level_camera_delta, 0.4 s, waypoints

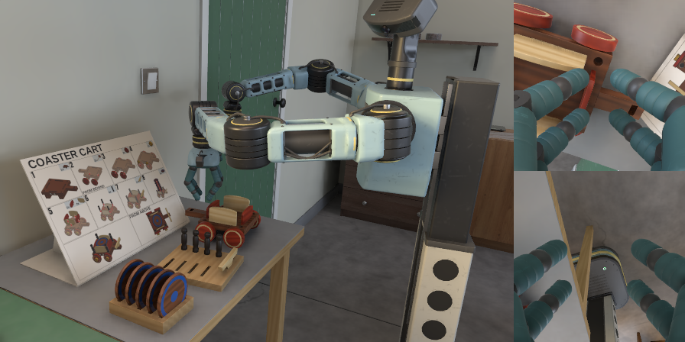R -70 375 1419, -1 100 1, 56 0 83, 47, tips 19 -32 131, 19 32 131, -19 31 131, -19 -31 131. L -123 402 1109, 3 100 0, -100 3 2, 15, tips 18 16 131, 19 -15 131, -19 -16 131, -19 16 131. Base. Camera 533, 2 28 96, 100 -5 0

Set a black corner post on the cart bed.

R500500500500500500499i500500500m500500500r500500500 L465506432499443502506t500504500i500496500m500497500r500503500 B500500500
